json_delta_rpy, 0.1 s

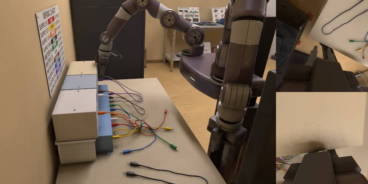R 562 -285 953, 20 1 -98, 0 -100 -1, 30. L 200 445 956, -10 -18 -98, 41 -90 12, 32. Base. Camera 551 933 1415, -15 -89 -43, -99 16 1

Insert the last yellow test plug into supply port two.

{"right": {"position": {"x": -2.3, "y": 0.0, "z": 3.1}}}
